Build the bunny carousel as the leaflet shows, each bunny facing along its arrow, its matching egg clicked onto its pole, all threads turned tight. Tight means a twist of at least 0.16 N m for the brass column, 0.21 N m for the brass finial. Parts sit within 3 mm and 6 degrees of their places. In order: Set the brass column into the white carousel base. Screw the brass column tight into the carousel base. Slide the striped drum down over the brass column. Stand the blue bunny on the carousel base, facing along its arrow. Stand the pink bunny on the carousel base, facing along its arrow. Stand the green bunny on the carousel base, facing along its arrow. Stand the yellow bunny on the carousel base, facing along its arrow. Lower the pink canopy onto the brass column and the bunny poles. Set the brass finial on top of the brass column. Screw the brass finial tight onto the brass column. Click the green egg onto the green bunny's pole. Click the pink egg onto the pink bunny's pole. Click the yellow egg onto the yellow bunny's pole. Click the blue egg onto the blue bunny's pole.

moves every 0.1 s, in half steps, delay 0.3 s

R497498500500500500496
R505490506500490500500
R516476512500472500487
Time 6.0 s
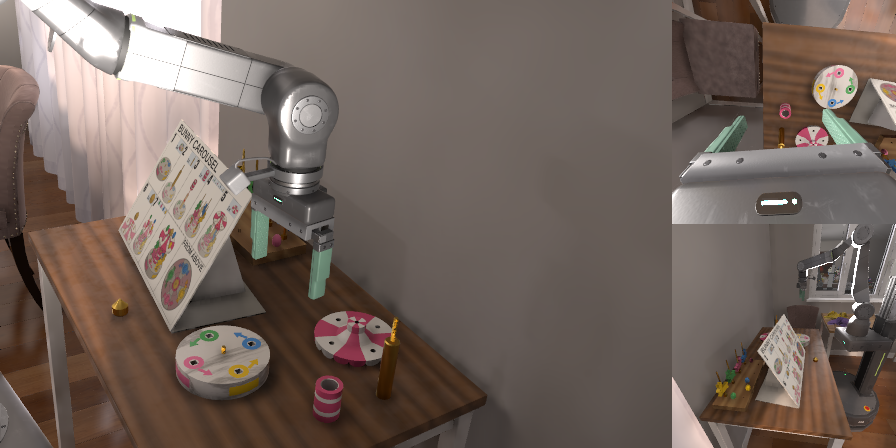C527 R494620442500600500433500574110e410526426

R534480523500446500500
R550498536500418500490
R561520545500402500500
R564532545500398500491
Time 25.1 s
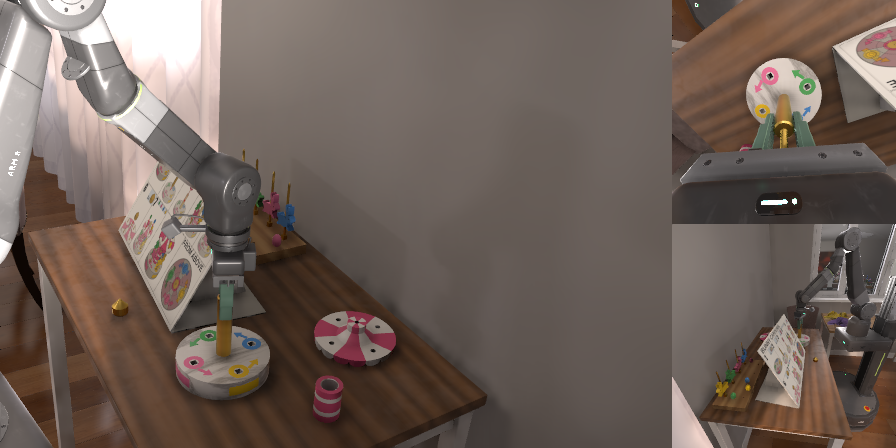C527 R469665483500600500492500600025e419535453

R497500497500612500500
R497500497500612500500
R497500497500612500500
R499500499500612500500
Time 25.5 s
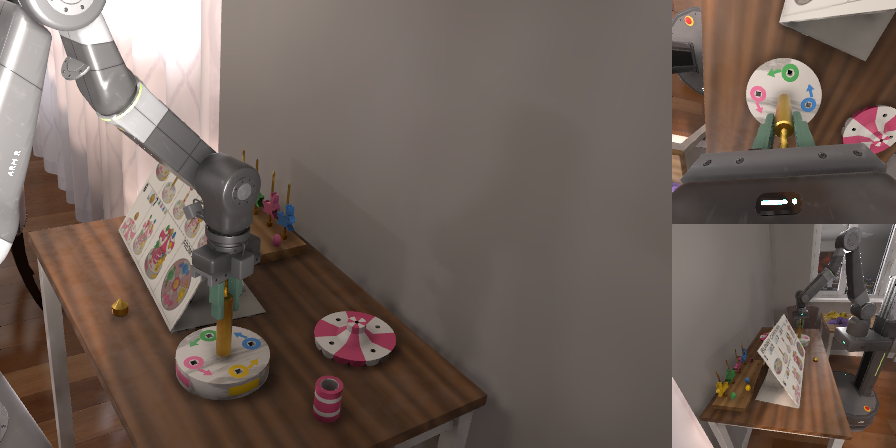C527 R469665483500600500568500573025e419535453

R499500499500608500500
R499500499500590500500
R499500499500568500500
R499500499500538500500
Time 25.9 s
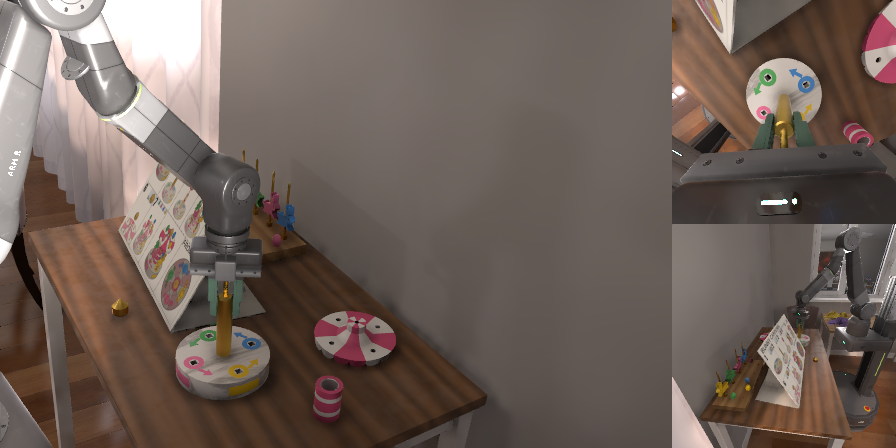C527 R469665483500600500600500498025e419535453

hold
hold
R499500499500500500511
hold
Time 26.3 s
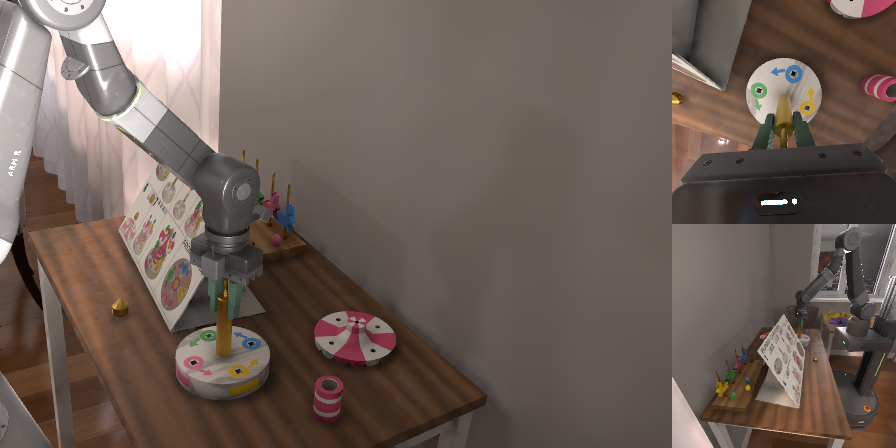C527 R469666483500600500586500450025e419535453

hold
hold
R499498499500496500500
R499498499500474500500
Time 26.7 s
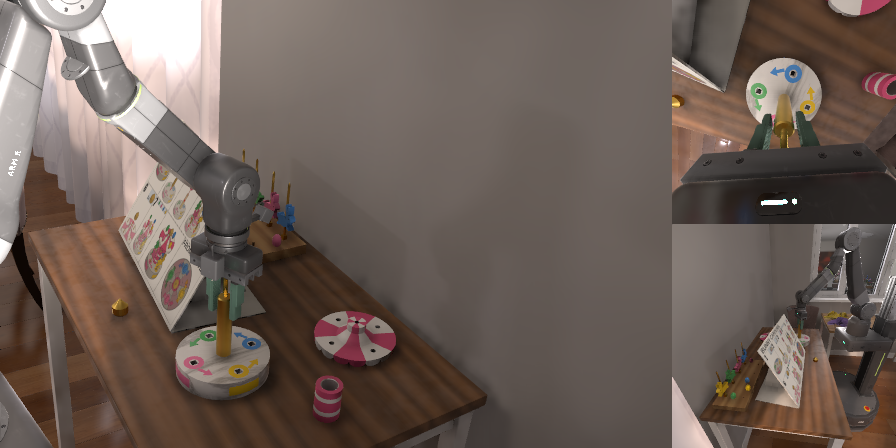C527 R469666482500600500586500449036e419535453

R499498499500448500500
R499498499500420500500
R499498499501400499500
R500500500501390499500
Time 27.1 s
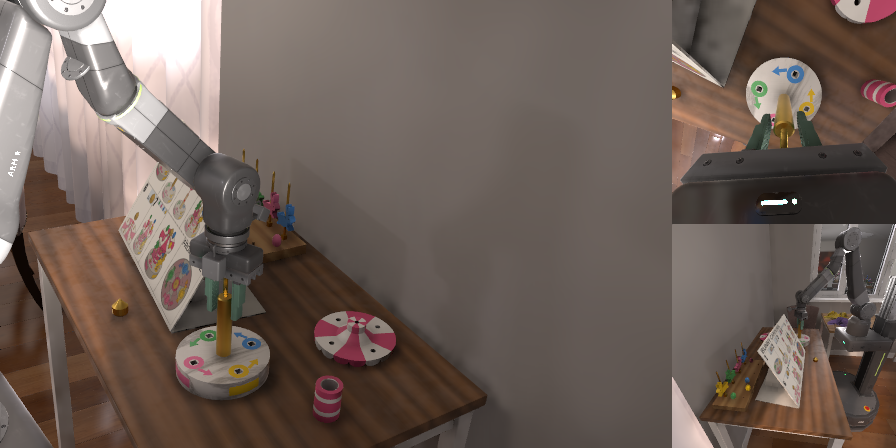C527 R469666482500600500592500461036e419535453

R500500500500388500500
R499498499499390501500
R499498499500390500500
R499498499500388500500
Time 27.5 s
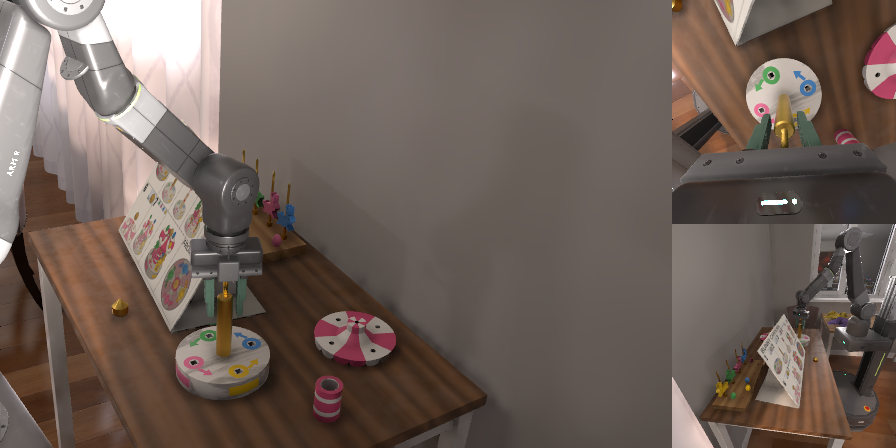C527 R469666483501600500594499533036e419535453

R499500499500388500500
R500500500500388500500
R499498499500388500500
R499498499500388500500
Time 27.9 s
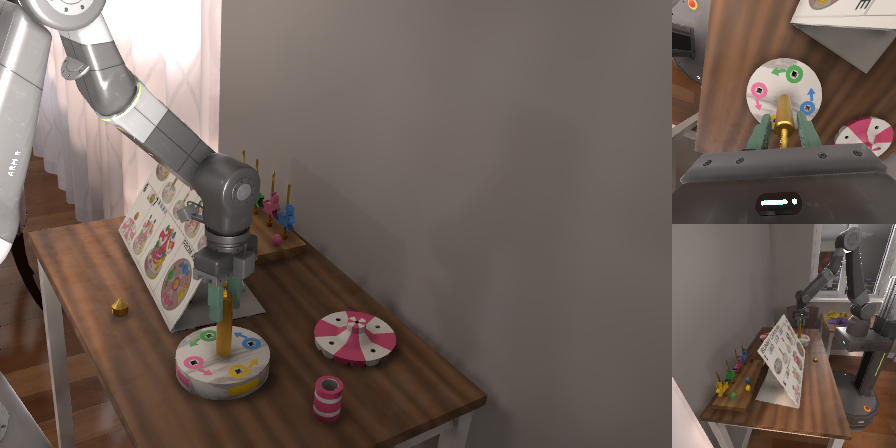C527 R469665482500600500539500592036e419535453

R499498499500390500500
R499500499500390500500
R499500499500388500500
R499498499500388500500
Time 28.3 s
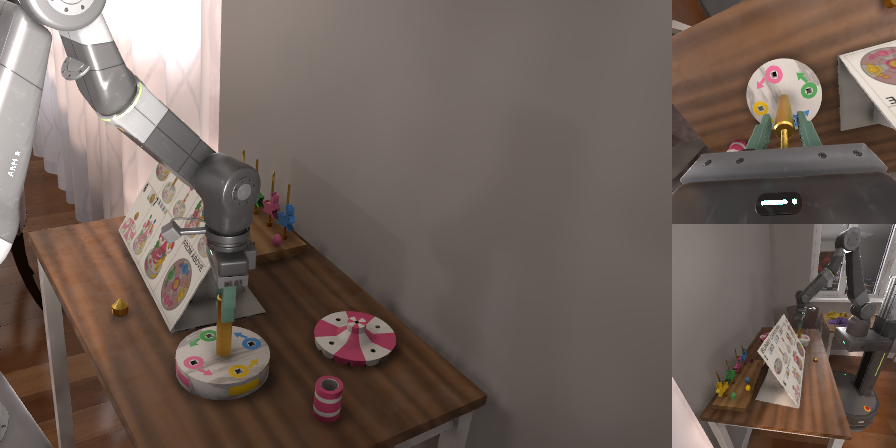C527 R469666483500600500458500591036e419535453

R499498499500388500500
R499498499500388500500
R499500499500388500500
R499500499500390500500
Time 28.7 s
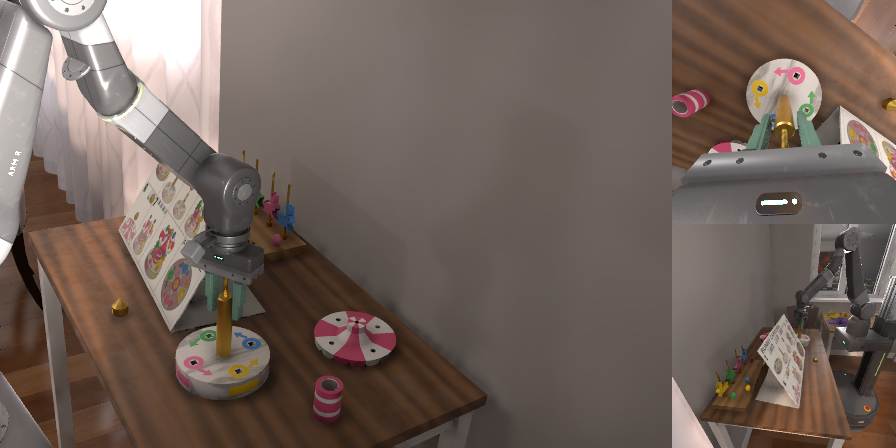C527 R469665483500600500405500530036e419535453

R499498499500390500500
R499498499501388499500
R499498499501388499500
R499500499500388500500
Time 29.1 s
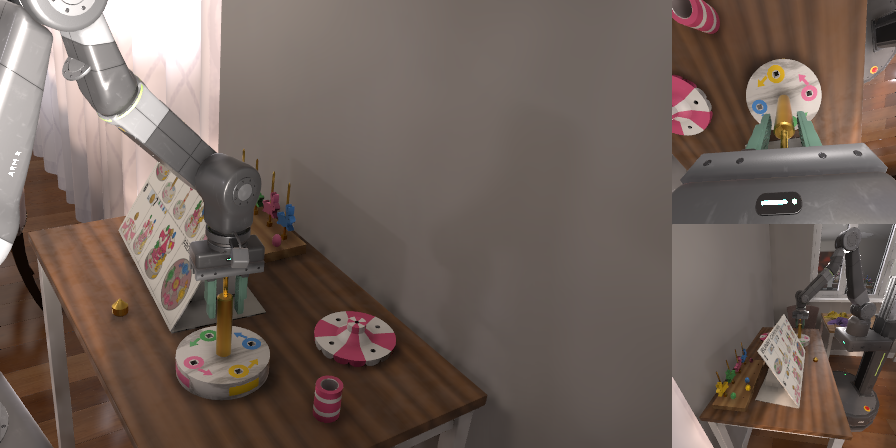C527 R469666482500600500413500450036e419535453

R499500499500388500500
R499498499500390500500
R499498499500392500500
R500498500500410500500
